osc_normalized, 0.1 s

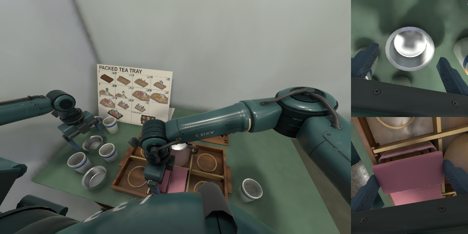R 276 108 87, 0 0 -100, 100 0 0, 101. L 352 468 69, 0 0 -100, 95 -31 0, 95. Base. Camera 109 19 528, 71 17 -69, 24 -97 0

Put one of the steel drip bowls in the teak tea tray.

[0.002, -0.003, -0.028, 0.000, 0.000, 0.000, -0.69, 0.000, 0.004, -0.040, 0.000, 0.000, 0.000, -0.73, 0.000, 0.000, 0.000]
